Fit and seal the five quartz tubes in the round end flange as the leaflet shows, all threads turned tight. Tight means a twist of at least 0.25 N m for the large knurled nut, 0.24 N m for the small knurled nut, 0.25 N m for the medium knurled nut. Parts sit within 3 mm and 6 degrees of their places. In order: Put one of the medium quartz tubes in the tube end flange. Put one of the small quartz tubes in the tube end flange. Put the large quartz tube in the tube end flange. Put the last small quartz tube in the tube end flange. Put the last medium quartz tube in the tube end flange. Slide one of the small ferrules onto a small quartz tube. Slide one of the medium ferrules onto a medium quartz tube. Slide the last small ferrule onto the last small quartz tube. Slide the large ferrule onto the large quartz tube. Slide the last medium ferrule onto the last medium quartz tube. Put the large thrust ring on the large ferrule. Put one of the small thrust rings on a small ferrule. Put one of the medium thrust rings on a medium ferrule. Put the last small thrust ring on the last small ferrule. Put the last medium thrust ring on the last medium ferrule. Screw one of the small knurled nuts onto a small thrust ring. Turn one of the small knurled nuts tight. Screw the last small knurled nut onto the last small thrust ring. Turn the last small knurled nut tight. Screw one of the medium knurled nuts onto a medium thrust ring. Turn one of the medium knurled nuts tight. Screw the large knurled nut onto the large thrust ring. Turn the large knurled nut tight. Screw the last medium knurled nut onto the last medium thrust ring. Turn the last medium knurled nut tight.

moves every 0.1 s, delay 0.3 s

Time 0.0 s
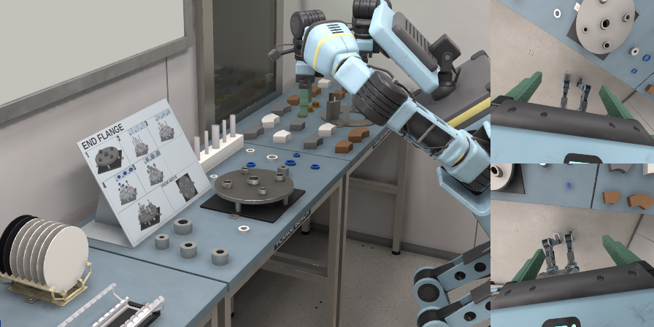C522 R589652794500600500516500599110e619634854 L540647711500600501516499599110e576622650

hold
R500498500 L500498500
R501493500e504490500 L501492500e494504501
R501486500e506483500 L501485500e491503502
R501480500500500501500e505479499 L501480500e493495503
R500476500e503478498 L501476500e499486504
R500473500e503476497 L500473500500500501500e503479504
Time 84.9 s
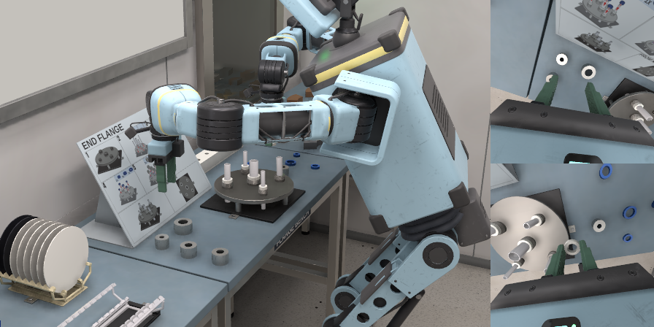C522 R520693769499600501543500590028e547625842 L451688679500600500526500596053e487625612

R506504475
R503503488500500500500
hold
hold
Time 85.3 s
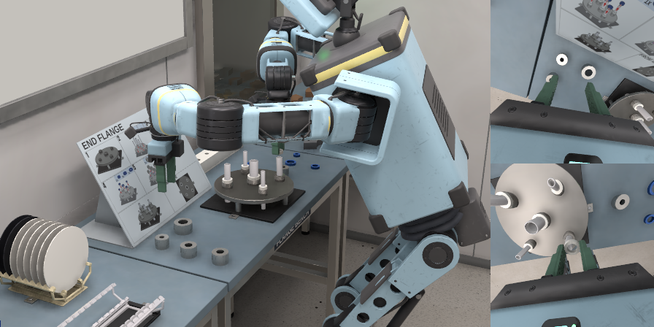C522 R523693750500600500543500590028e530624827 L451688679500600500526500596053e487625612

hold
hold
R499501500
R499503500
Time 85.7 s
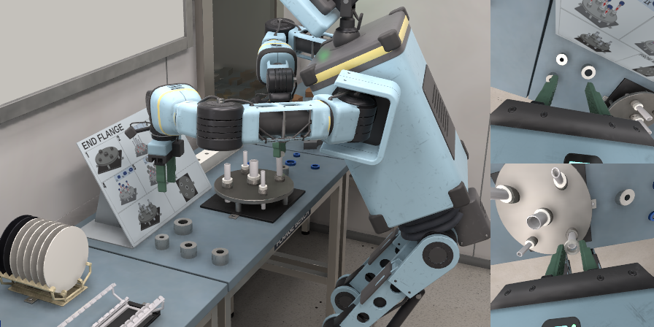C522 R524694749500600500543500590028e528625824 L451688679500600500526500596053e487625612

R500505500
R500507500
R501511499
R501514499
R501519499
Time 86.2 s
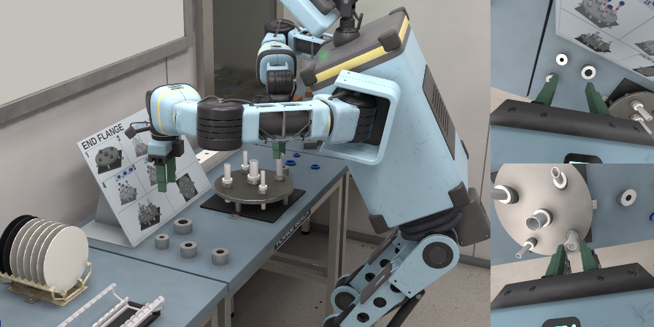C522 R524695749500600500543500590028e528626824 L451688679500600500526500596053e487625612

R501523499e497512498
R501523500
R500518500
R500510500
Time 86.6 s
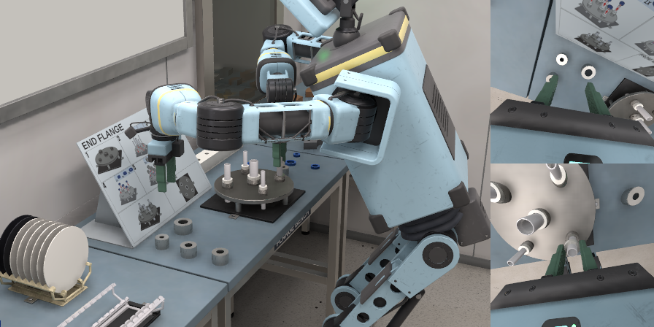C522 R524703748500600500543500590028e527630823 L451688679500600500526500596053e487625612

hold
hold
R500502500
hold
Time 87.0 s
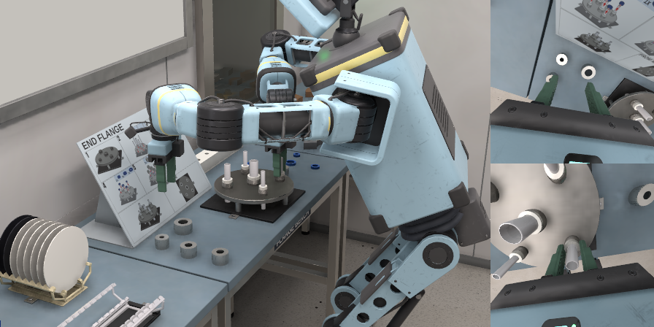C522 R524709748500600500543500590028e526634822 L451688679500600500526500596053e487625612

hold
R500502500500500500513
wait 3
R500494500
R500486500
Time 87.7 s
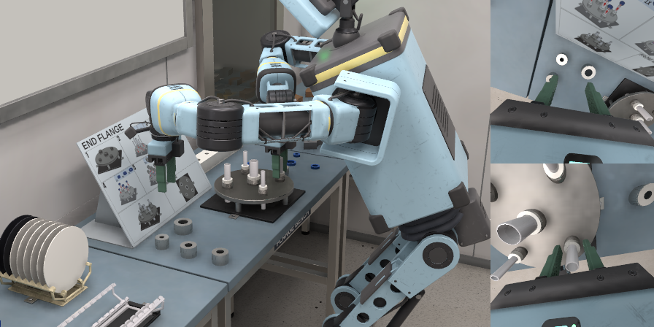C522 R524709748500600500543500590041e526634822 L451688679500600500526500596053e487625612

R500476501
R500468501
R497467503
R492474508e509482510
